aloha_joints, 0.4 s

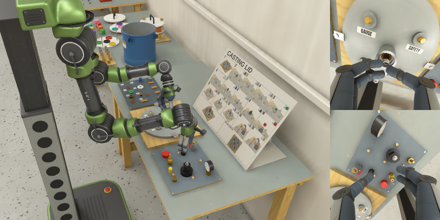R joints 25 2 110 36 -91 122, 481 -338 965, 0 0 -100, -76 -65 0, 50, tips 0 -34 145, 12 33 147, -12 33 147. L joints -20 14 88 34 -87 129, 500 0 923, -17 4 -98, 22 -97 -7, 3, tips 0 11 129, 12 -12 132, -12 -6 130. Torso joints 734. Base. Camera -10 -1317 1987, 29 74 -60, 93 -36 1
[-0.347, 0.236, 1.530, 0.594, -1.516, 2.245, 0.02, 0.000, 0.011, 0.129, 0.012, -0.012, 0.132, -0.012, -0.006, 0.130, 0.438, 0.027, 1.912, 0.622, -1.597, 2.128, 0.40, 0.000, -0.034, 0.145, 0.012, 0.033, 0.147, -0.012, 0.033, 0.147, 0.734, 0.000, 0.000, 0.000]

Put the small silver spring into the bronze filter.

[-0.348, 0.235, 1.529, 0.600, -1.511, 2.239, 0.00, 0.000, 0.008, 0.128, 0.012, -0.007, 0.129, -0.012, -0.007, 0.129, 0.439, 0.027, 1.912, 0.624, -1.597, 2.128, 0.40, 0.000, -0.034, 0.145, 0.012, 0.033, 0.146, -0.012, 0.033, 0.146, 0.734, 0.000, 0.000, 0.000]
